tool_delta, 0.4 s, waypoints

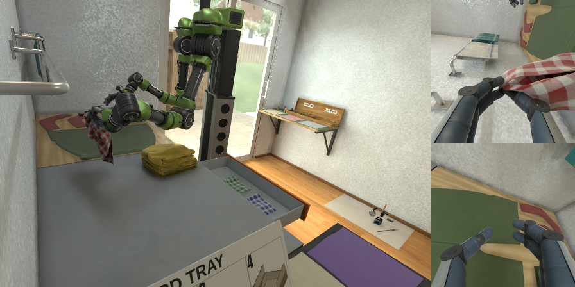R -619 362 1375, -77 57 -29, -60 -47 64, 32, tips 0 -25 146, 12 24 147, -12 24 147. L -461 282 888, -83 6 55, 5 100 -3, 0, tips 0 7 146, 12 -7 147, -12 -5 147. Base. Camera 1382, 4 36 93, 99 -12 0

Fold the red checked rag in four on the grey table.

R500500500500500500499t500500500i500500500m500500500 L500500500t500467478i500527485m500525486 B500500500
